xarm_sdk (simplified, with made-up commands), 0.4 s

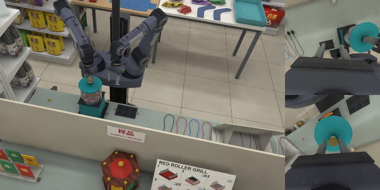R 333 -88 332, 1 -1 -100, 41 91 0, 40. L 362 78 383, 19 -7 -98, -34 -94 0, 48. Base. Camera 1426 352 1457, -68 -5 -74, -16 98 8
right.set_servo_cartesian([332.9, -87.8, 331.5, -179.8, 0.6, 156.0])
right.set_gripper_position(310)
left.set_servo_cartesian([361.8, 78.4, 382.5, 179.9, -11.9, -20.0])
left.set_gripper_position(372)
base.move(0.0, 0.0, 0.0)

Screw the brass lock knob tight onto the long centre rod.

right.set_servo_cartesian([333.3, -87.8, 332.3, -180.0, 0.7, 200.7])
left.set_servo_cartesian([361.7, 78.5, 382.7, 179.9, -11.9, -20.0])
